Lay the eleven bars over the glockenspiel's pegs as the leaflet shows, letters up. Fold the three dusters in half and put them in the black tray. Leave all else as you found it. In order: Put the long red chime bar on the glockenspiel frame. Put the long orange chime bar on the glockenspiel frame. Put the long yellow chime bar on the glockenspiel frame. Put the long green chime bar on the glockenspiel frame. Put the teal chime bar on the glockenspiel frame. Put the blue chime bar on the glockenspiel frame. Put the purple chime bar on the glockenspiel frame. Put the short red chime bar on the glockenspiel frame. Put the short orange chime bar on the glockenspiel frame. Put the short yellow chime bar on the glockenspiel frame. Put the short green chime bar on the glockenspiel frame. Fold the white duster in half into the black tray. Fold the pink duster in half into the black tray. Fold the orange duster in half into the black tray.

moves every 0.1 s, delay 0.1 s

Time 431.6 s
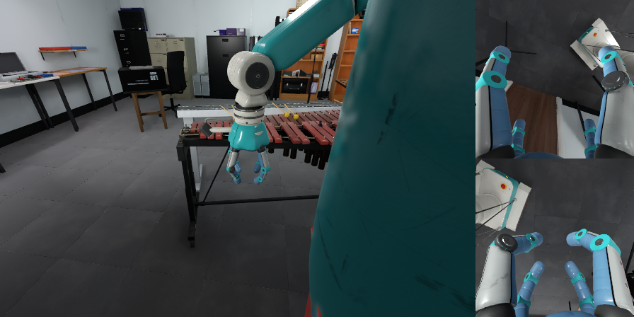C530 R504566345500600500573500568044t500471623i529500623m500528623r471500623e562470357 L375484217500600500550500587126t500573623i573500623m500427623r427500623e395453151 E440530

B523484440
L501499500 B525482439
B526480439
B526478437
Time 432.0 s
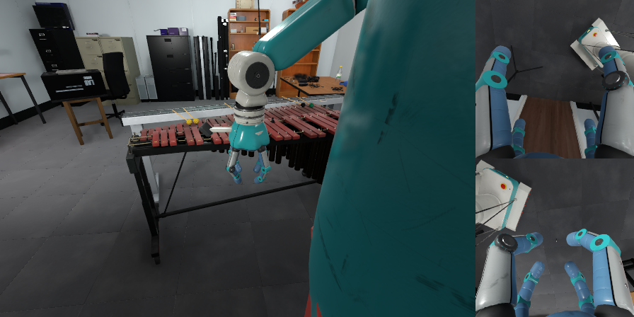C530 R504566345500600500573500568044t500471623i529500623m500529623r471500623e562470357 L375484217500600500550500587126t500573623i573500623m500427623r427500623e395453151 E440530

L500499501 B527476436
R501499500 B526474437
B525472439
B525469442
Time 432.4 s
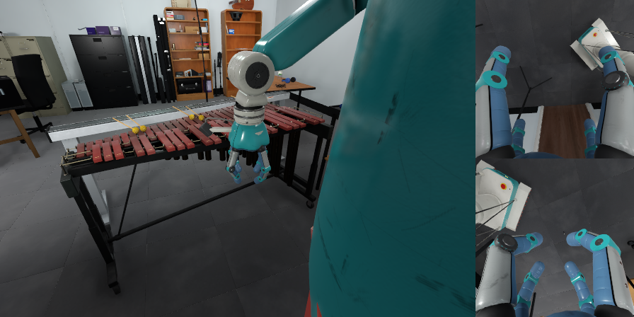C530 R504566345500600500573500568044t500471623i529500623m500529623r471500623e565470356 L375485217500600500550500587126t500573623i573500623m500427623r427500623e392453155 E440530

B524467445
B522465446
B521463449
B519461455
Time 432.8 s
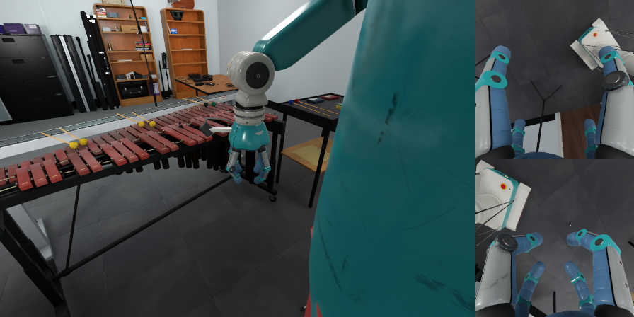C530 R504566345500600500573500568044t500471623i529500623m500529623r471500623e563470357 L375485217500600500550500587126t500573623i573500623m500427623r427500623e396453151 E440530

B517459460
B515457466
B513456472
R500499500 B511454478
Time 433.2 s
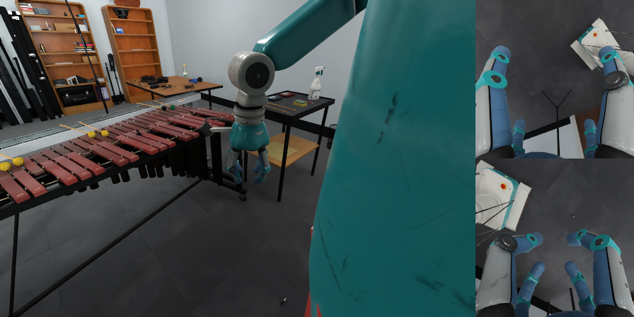C530 R504566345500600500573500568044t500471623i529500623m500529623r471500623e562470357 L375485217500600500550500587126t500573623i573500623m500427623r427500623e396453151 E440530

B509452485
B506451492
L501499499 B504450498
L502498498 B502449505
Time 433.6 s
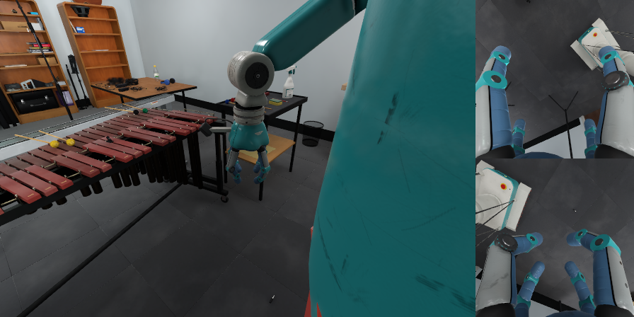C530 R504566345500600500573500568044t500471623i529500623m500529623r471500623e563470356 L375485217500600500550500587126t500573623i573500623m500427623r427500623e395453152 E440530

R501498499 B499448513
hold
hold
hold
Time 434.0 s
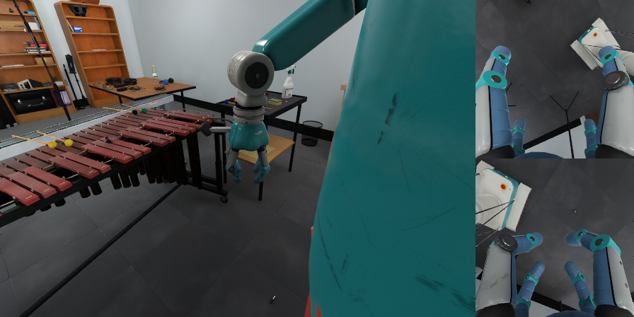C530 R503566345500600500573500568044t500471623i529500623m500529623r471500623e562470356 L376484216500600499550500587126t500573623i573500623m500427623r427500623e396453151 E440530

hold
hold
hold
hold
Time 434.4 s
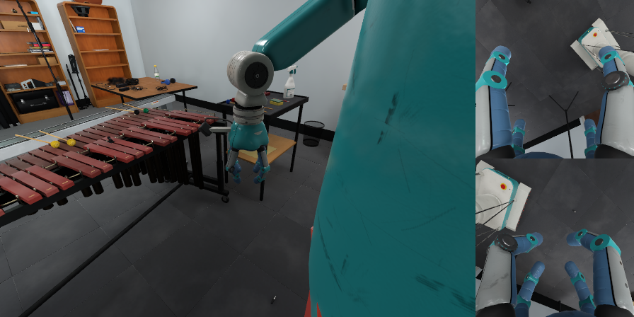C530 R504566345500600500573500568044t500471623i529500623m500529623r471500623e563470356 L376485217500600500550500587126t500573623i573500623m500427623r427500623e396453151 E440530

hold
R501499500
hold
B498500500
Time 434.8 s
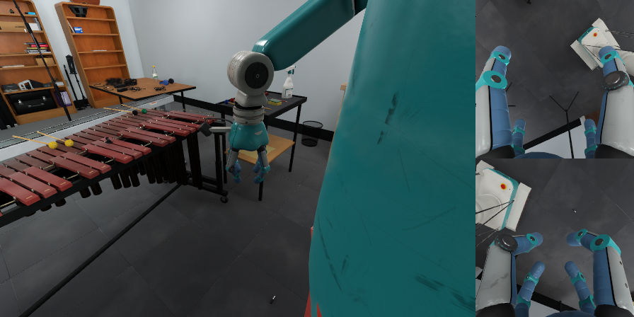C530 R503566345500600500573500568044t500471623i529500623m500529623r471500623e562470357 L376484217500600500550500587126t500573623i573500623m500427623r427500623e396453151 E440530

B494500500
B484501495
B474500494
B469501489
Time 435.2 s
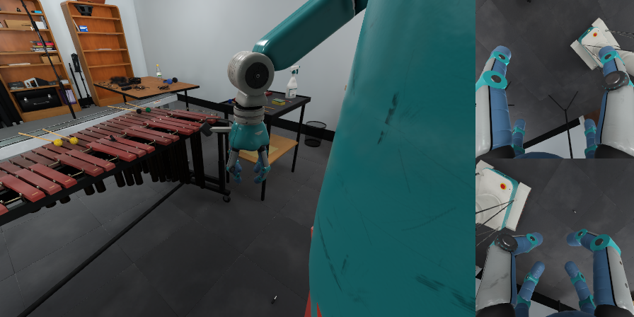C530 R504566345501600499573500568044t500471623i529500623m500529623r471500623e564470356 L375485217501600499550500587126t500573623i573500623m500427623r427500623e397452150 E440530

B464502489
B458502490
B453502492
B447502493
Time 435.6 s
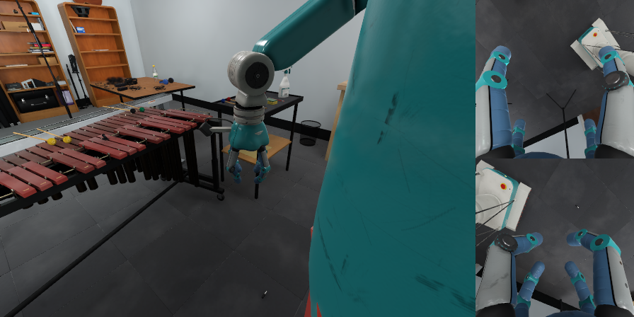C530 R504566345500600500573500568044t500471623i529500623m500529623r471500623e566470355 L376485217500600499550500587126t500573623i573500623m500427623r427500623e399453149 E440530

B443502495
B439502496
B435502496
B432502498
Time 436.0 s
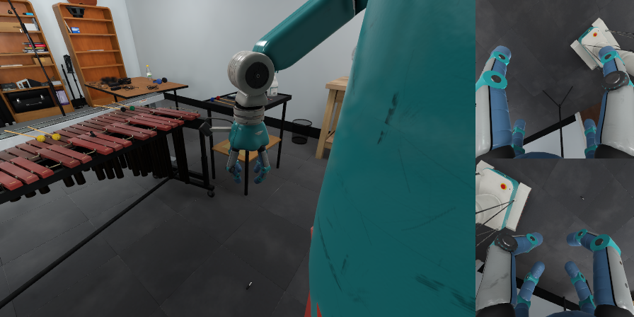C530 R504566345500600500573500568044t500471623i529500623m500529623r471500623e562470357 L376484216500600500550500587126t500573623i573500623m500427623r427500623e396453151 E440530

B431502499
B428501500
B428501501
B428501502
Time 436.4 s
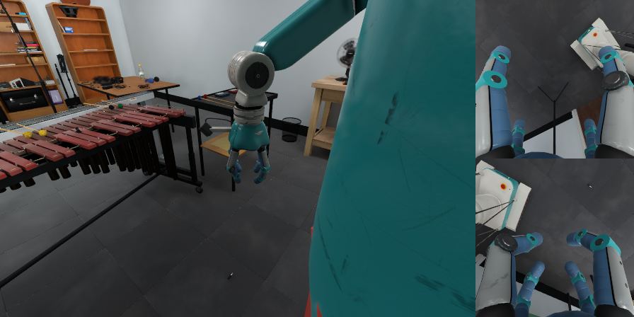C530 R504566345500600500573500568044t500471623i529500623m500529623r471500623e562470357 L376484217500600500550500587126t500573623i573500623m500427623r427500623e396453151 E440530

B428501502
B430501502
B432501501
B435500501
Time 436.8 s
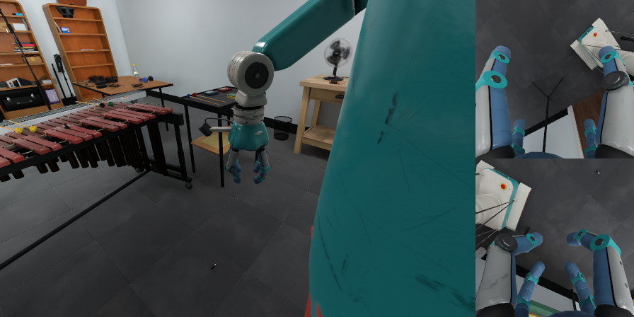C530 R503566345500600500573500568044t500471623i529500623m500529623r471500623e565470355 L376484217500600500550500587126t500573623i573500623m500427623r427500623e399453149 E440530

B439500501
B443500501
B448500501
B453500501
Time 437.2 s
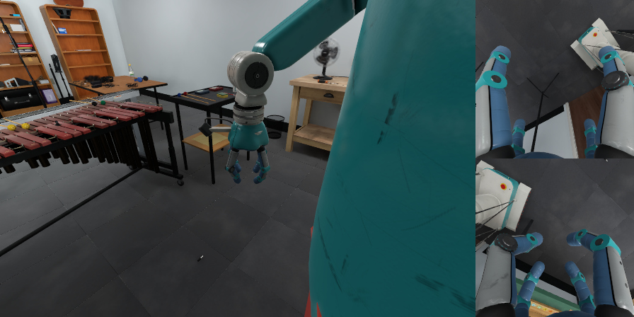C530 R503566345500600500573500568044t500471623i529500623m500529623r471500623e562470357 L376484217500600500550500587126t500573623i573500623m500427623r427500623e395453151 E440530

B459500501
B466500501
B472500501
B479500501
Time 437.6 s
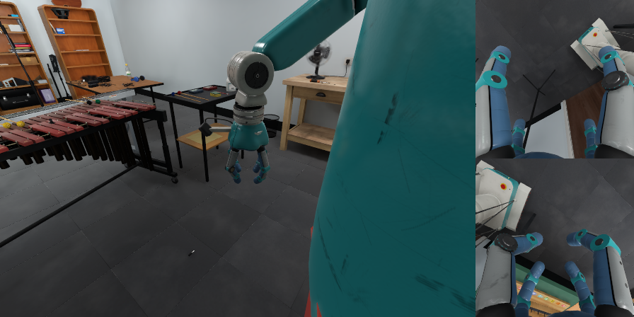C530 R503566345500600500573500568044t500471623i529500623m500529623r471500623e563470356 L376484217500600500550500587126t500573623i573500623m500427623r427500623e396453151 E440530

B487500501
B494500501
hold
hold
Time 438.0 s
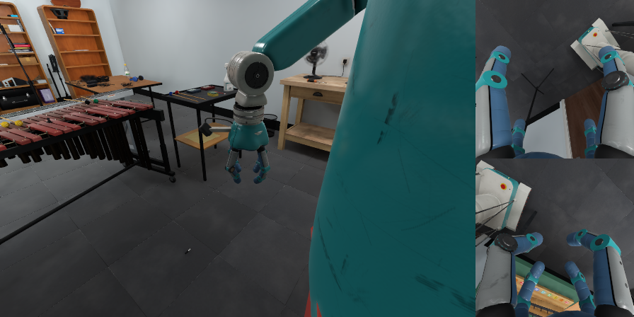C530 R503566345500600500573500568044t500471623i529500623m500529623r471500623e562470357 L376484217500600500550500587126t500573623i573500623m500427623r427500623e395453151 E440530

hold
hold
hold
hold
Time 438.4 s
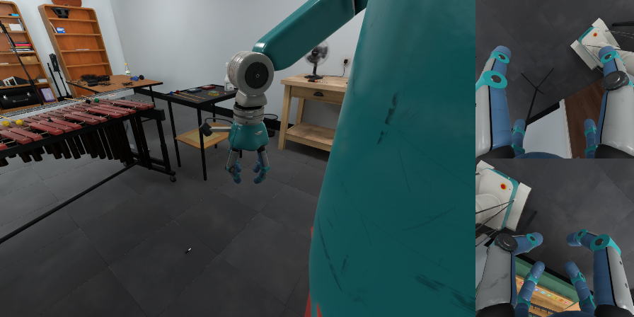C530 R503566345500600500573500568044t500471623i529500623m500529623r471500623e562470357 L375484217500600500550500587126t500573623i573500623m500427623r427500623e396453151 E440530

hold
hold
hold
B500500500
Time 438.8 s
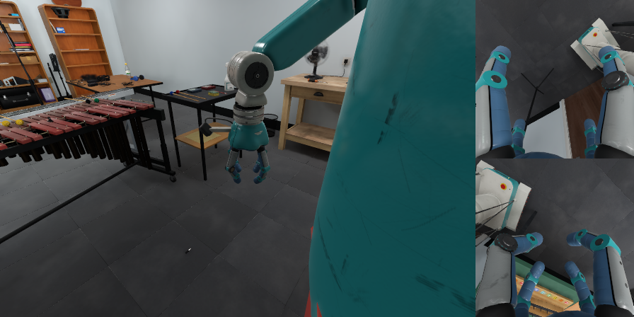C530 R504566345500600500573500568044t500471623i529500623m500529623r471500623e562470357 L375484217500600500550500587126t500573623i573500623m500427623r427500623e396453151 E440530

B494500504
B482500513
B469499525
R505497497 B457499535
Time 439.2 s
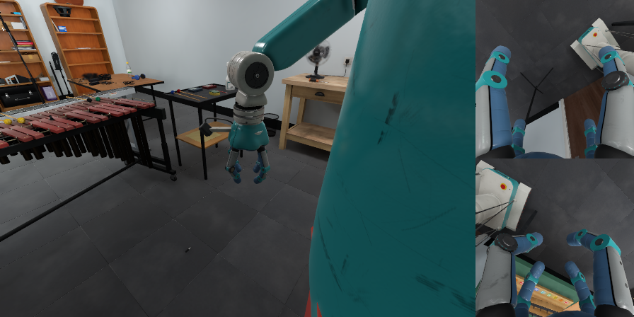C530 R504566345501600499573500568044t500471623i529500623m500529623r471500623e564470356 L376485217501600499550500587126t500573623i573500623m500427623r427500623e397452150 E440530

L505496496 B447500541
R501499499 B442500548
L501499499 B442501554
R499499500 B446501555
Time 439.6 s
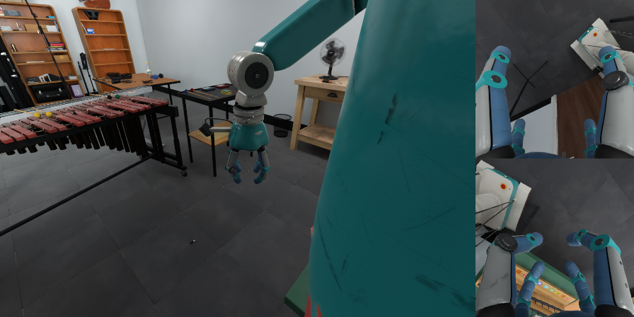C530 R503566345500600500573500568044t500471623i529500623m500529623r471500623e562470357 L376484216500600500550500587126t500573623i573500623m500427623r427500623e395453151 E440530

B452501554
B464502548
B477503540
hold
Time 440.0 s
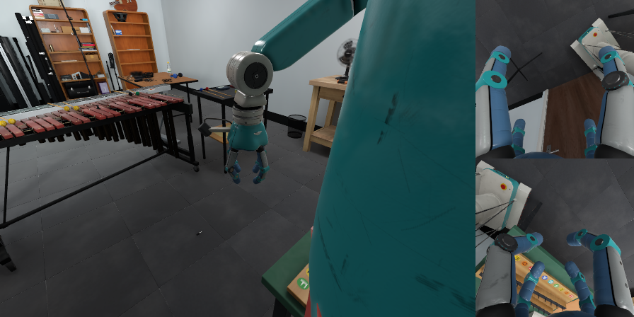C530 R503566345500600500573500568044t500471623i529500623m500529623r471500623e561471357 L376484216500600500550500587126t500573623i573500623m500427623r427500623e395453151 E440530

L495501502
R499499501
R503499501 L503498502
R505498499
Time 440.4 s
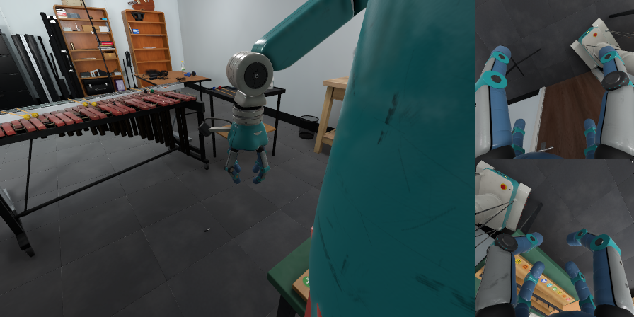C530 R503566345500600500573500568044t500471623i529500623m500529623r471500623e563470356 L375485216500600500550500587126t500573623i573500623m500427623r427500623e397453150 E440530

hold
hold
hold
hold
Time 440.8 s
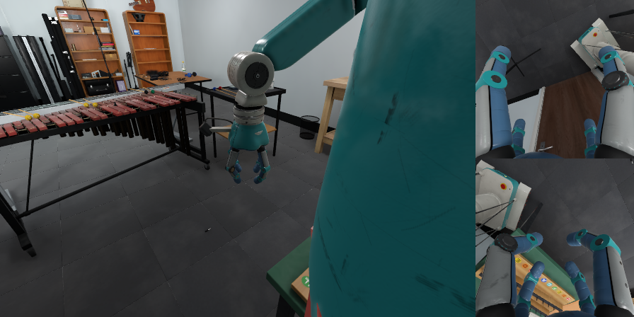C530 R504566345500600500573500568044t500471623i529500623m500529623r471500623e562470357 L376484217500600500550500587126t500573623i573500623m500427623r427500623e396453151 E440530

hold
B500500499
B500500493
B501500483
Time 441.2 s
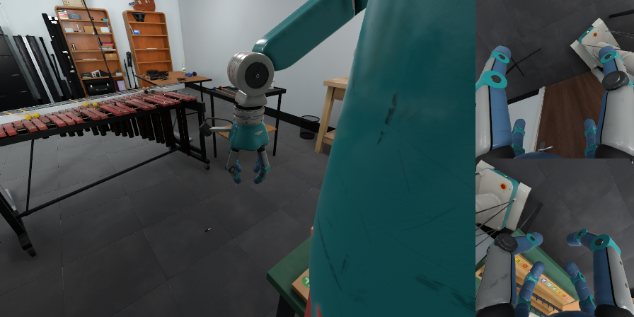C530 R504566345500600500573500568044t500471623i529500623m500529623r471500623e562470357 L376484217500600500550500587126t500573623i573500623m500427623r427500623e396453151 E440530

B501500469
R502499500 L502499501 B500499457
R503499500 B500498450
B501496443
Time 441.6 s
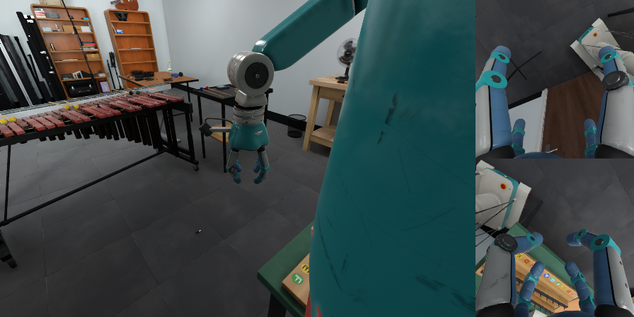C530 R504566346500600500573500568044t500471623i529500623m500529623r471500623e565470356 L376485217500600500550500587126t500573623i573500623m500427623r427500623e394453154 E440530

R500499500 L499499501 B501495435
B501494428
B501492425
B501489424
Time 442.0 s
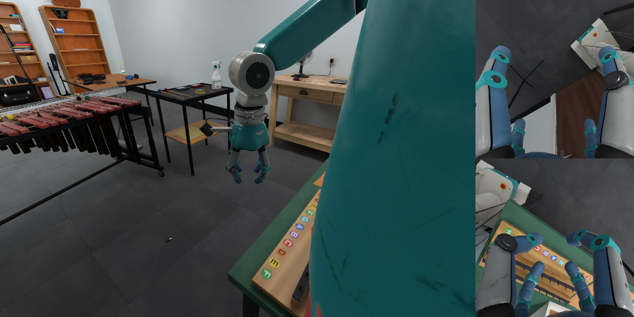C530 R504566345500600500573500568044t500471623i529500623m500529623r471500623e566470355 L376485217500600500550500587126t500573623i573500623m500427623r427500623e394453155 E440530

R501499500 B501487424
B501484425
R500499500 B500481429
B500479434
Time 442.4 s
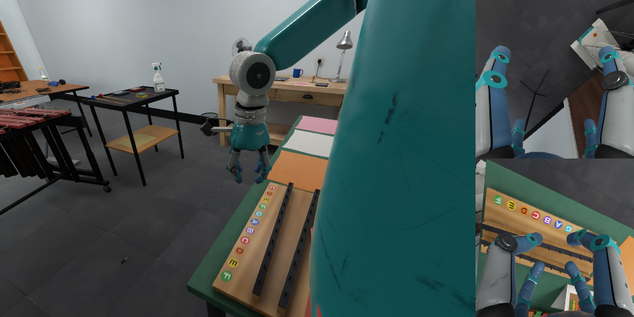C530 R504566346500600500573500568044t500471623i529500623m500529623r471500623e563470356 L376484217500600500550500587126t500573623i573500623m500427623r427500623e395453151 E440530

B500476436
B500474439
B501472444
B502471450
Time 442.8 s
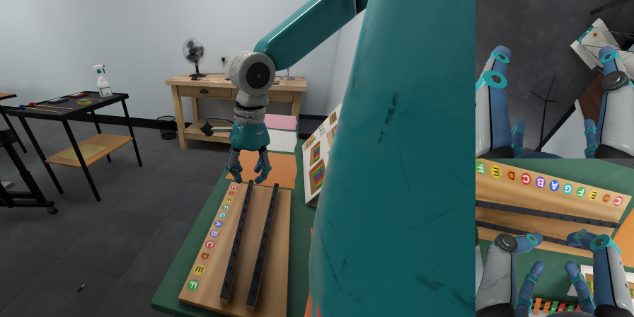C530 R504566346500600500573500568044t500471623i529500623m500529623r471500623e563470356 L376484217500600500550500587126t500573623i573500623m500427623r427500623e396453151 E440530

B504469458
B504468472
R499499501 L500499501 B504467490
B506466498
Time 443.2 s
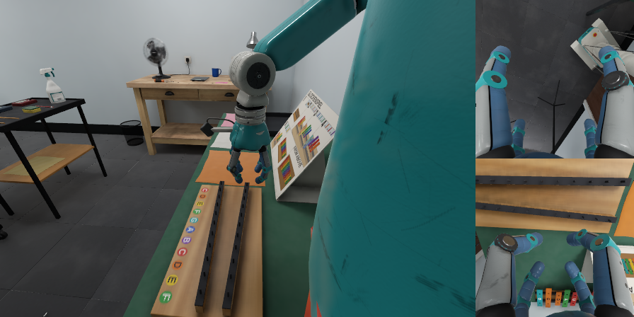C530 R504566346500600500573500568044t500471623i529500623m500529623r471500623e563470356 L376484217500600499550500587126t500573623i573500623m500427623r427500623e395453151 E440530

L502498497 B515466500
R501500501 L502499500 B527466512
L496501503 B531466519
B523467521
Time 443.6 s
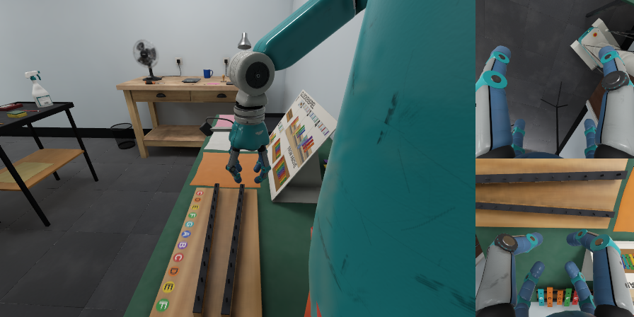C530 R503566346499600500573500568044t500471623i529500623m500529623r471500623e561470357 L376484217499600500550500587126t500573623i573500623m500427623r427500623e394453152 E440530

hold
R508496495
hold
hold
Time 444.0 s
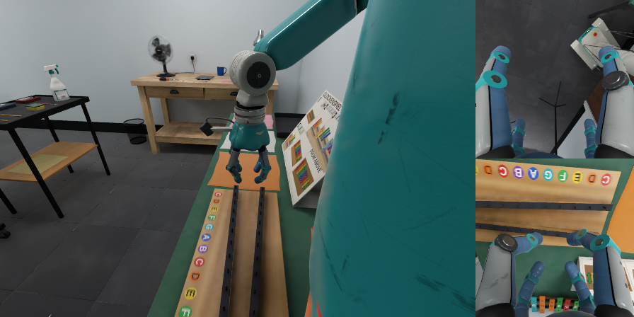C530 R504566345500600500573500568044t500471623i529500623m500529623r471500623e563470357 L376484216500600500550500587126t500573623i573500623m500427623r427500623e395453151 E440530

hold
hold
hold
hold
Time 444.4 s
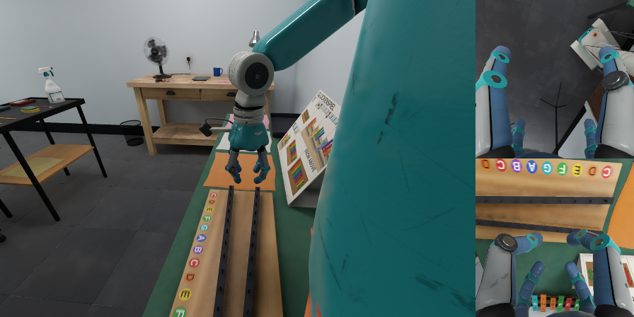C530 R504567345501600499573500568044t500471623i529500623m500529623r471500623e564470356 L376485217501600499550500587126t500573623i573500623m500427623r427500623e397453150 E440530

hold
hold
B500500500 E500507
E500527
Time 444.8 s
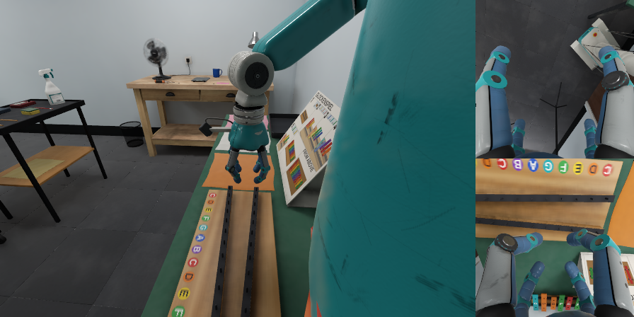C530 R504566346500600500573500568044t500471623i529500623m500529623r471500623e562470357 L376484217500600500550500587126t500573623i573500623m500427623r427500623e395453151 E440530

E500550
R501498499 L503497497 E500561
L499500499 E500549
R497499500 L498500499
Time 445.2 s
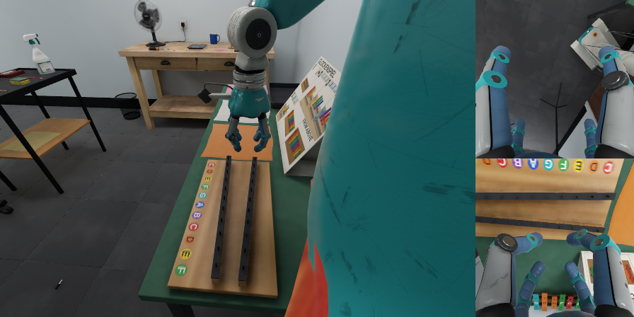C539 R503562347500600500573500568044t500471623i529500623m500529623r471500623e561466358 L376480218500600500549500587126t500573623i573500623m500427623r427500623e395449152 E440539

hold
R504498499 L504497499
L503498501
R501499500
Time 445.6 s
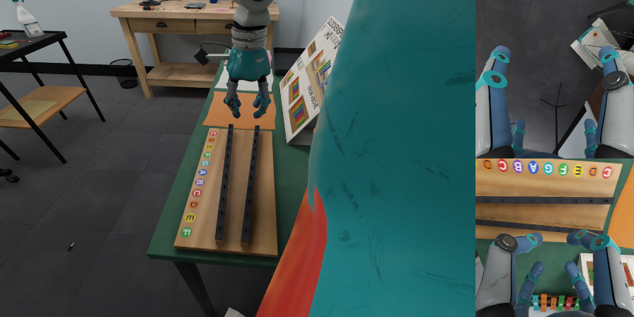C545 R503560348500600500573500568044t500471623i529500623m500529623r471500623e562464359 L376478219500600500549500587126t500573623i573500623m500427623r427500623e396447153 E440545

hold
hold
R500499500 B499500500
R497499502 B496500500
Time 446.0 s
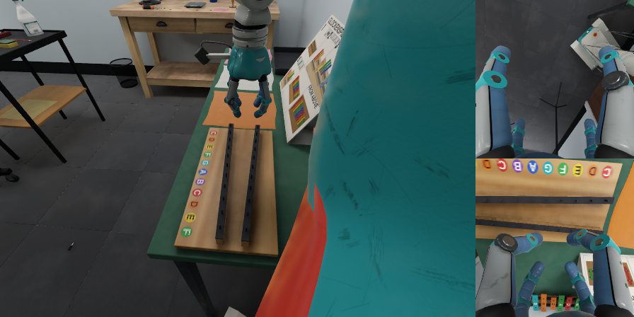C545 R503560348500600500573500568044t500471623i529500623m500529623r471500623e562464359 L376478219500600500549500587126t500573623i573500623m500427623r427500623e396446153 E440545

R493499504 B492500499
R493498504 L502498500 B489500498
R495498504 B489500497
R495498505 L502498501 B489500496
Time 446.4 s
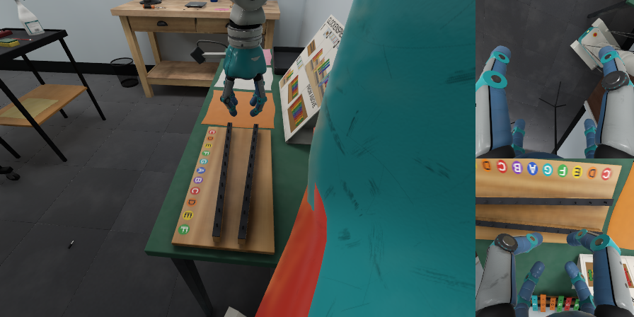C545 R501560350500600500573500568044t500471623i529500623m500529623r471500623e561465359 L376478219500600500549500587126t500573623i573500623m500427623r427500623e396446153 E440545

R493499505500501500500 B491501496
R495499502 B494501496
R498499501500500500500
R499499499 L501498498
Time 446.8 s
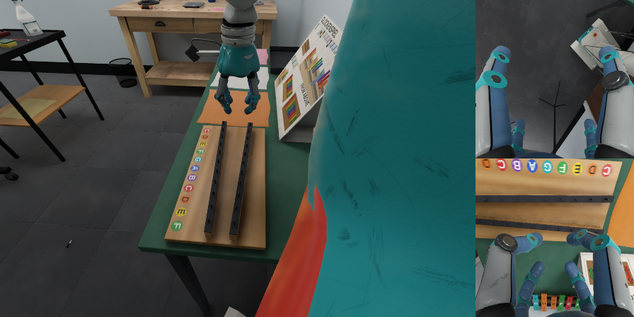C545 R498560351500600500574500568044t500471623i529500623m500529623r471500623e559466360 L376478220500600500549500587126t500573623i573500623m500427623r427500623e396446154 E440545

R498499499500499500500 B500500498
R497499499 B500500497
R497499499500499500500 L501499501500501500500 B500500495
R498498499 L502499502 B500500494
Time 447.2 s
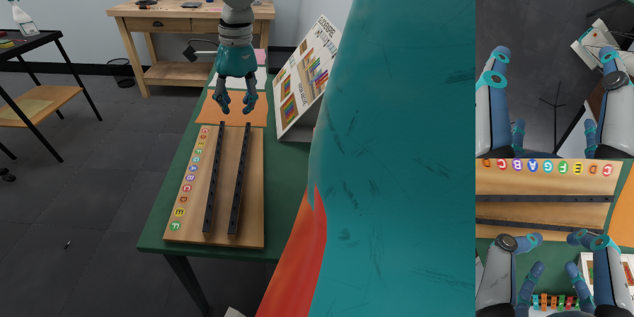C545 R497560351500600500573500568044t500471623i529500623m500529623r471500623e558467360 L376478219500600500549500587126t500573623i573500623m500427623r427500623e396446154 E440545

R498498499500499500500 L502498502 B500500493
R496499499 L502498502 B500499491
R494499499500499500500 L501499503500501500500 B500499489
R493499499500498500500 L501499504 B500499488
